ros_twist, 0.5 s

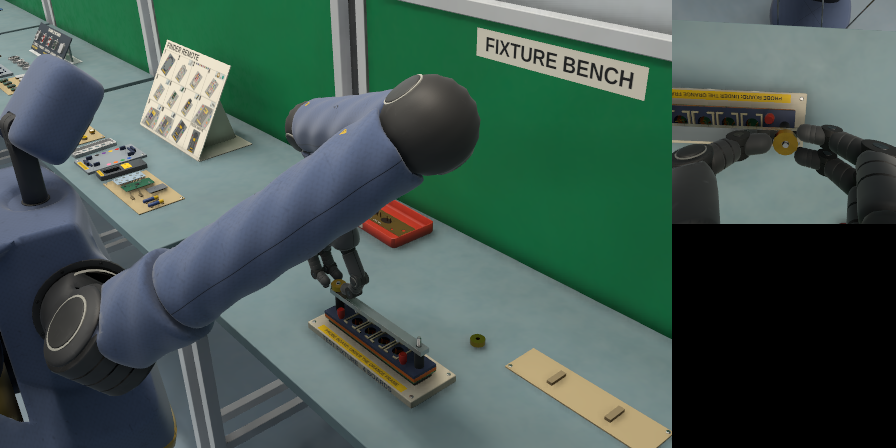R 544 -85 95, -1 0 -100, -11 99 0, 27, tips 0 -26 159, 15 24 160, -15 24 160. Base. Camera -38 -1177 927, 41 77 -49, 87 -50 -5

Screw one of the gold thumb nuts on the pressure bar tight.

twist: {linear: {x: 0.002, y: 0.001, z: -0.001}, angular: {x: 0.01, y: -0.01, z: 1.79}}
gripper: {position: 0.027}
thumb: {thumb_x: 0.000, thumb_y: 0.000, thumb_z: 0.000}
index: {index_x: 0.000, index_y: 0.000, index_z: 0.000}
middle: {middle_x: 0.000, middle_y: 0.000, middle_z: 0.000}
cmd_vel: {linear: {x: 0.000, y: 0.000}, angular: {z: 0.000}}
